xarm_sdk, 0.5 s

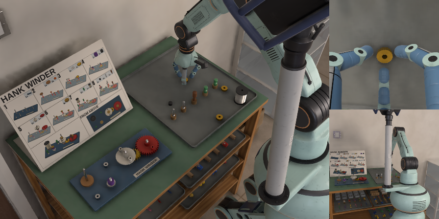R 491 1 30, -1 0 -100, 35 94 0, 38, tips 0 -27 147, 23 13 147, -23 13 147. Base. Camera -310 821 1162, 49 -43 -76, -66 -75 0
arm.set_servo_cartesian([491.1, 0.6, 29.6, -179.7, -0.4, 159.7])
arm.set_gripper_position(226)
arm.move_thumb(0.0, -27.2, 146.5)
arm.move_index(23.2, 13.2, 146.5)
arm.move_middle(-23.4, 13.2, 146.5)
base.move(0.0, 0.0, 0.0)

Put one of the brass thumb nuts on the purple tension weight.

arm.set_servo_cartesian([491.1, 0.6, 20.1, -179.7, -0.3, 159.7])
arm.set_gripper_position(216)
arm.move_thumb(0.0, -24.7, 146.5)
arm.move_index(21.3, 12.2, 146.5)
arm.move_middle(-21.5, 12.2, 146.5)
